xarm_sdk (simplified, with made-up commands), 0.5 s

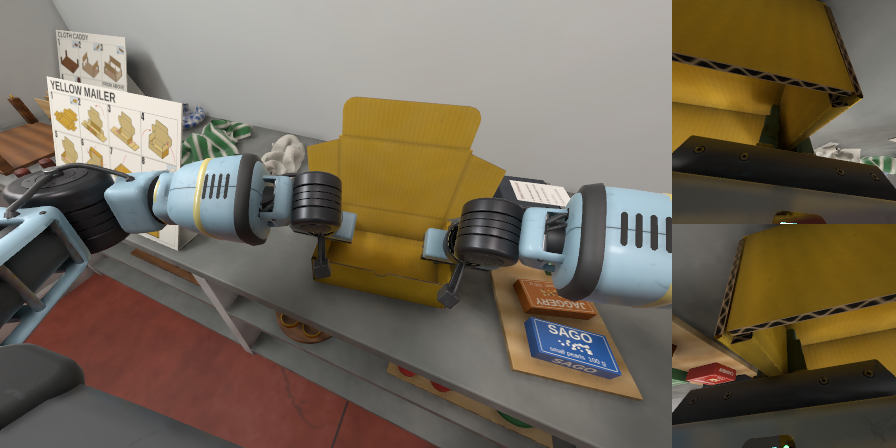R 585 -99 802, 48 1 -88, -3 100 0, 9. L 579 142 812, 51 10 -86, -7 99 7, 13. Base. Camera 220 22 1220, 68 19 -70, 27 -96 0
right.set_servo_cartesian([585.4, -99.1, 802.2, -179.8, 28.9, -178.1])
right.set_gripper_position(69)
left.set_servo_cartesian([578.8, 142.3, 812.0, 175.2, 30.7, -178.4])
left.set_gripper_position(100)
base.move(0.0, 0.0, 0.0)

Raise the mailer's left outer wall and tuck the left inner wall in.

right.set_servo_cartesian([585.1, -99.2, 787.6, -180.0, 29.9, -178.2])
right.set_gripper_position(1)
left.set_servo_cartesian([579.8, 145.9, 788.4, 172.1, 30.3, -177.7])
left.set_gripper_position(58)
base.move(0.0, -0.1, 0.0)
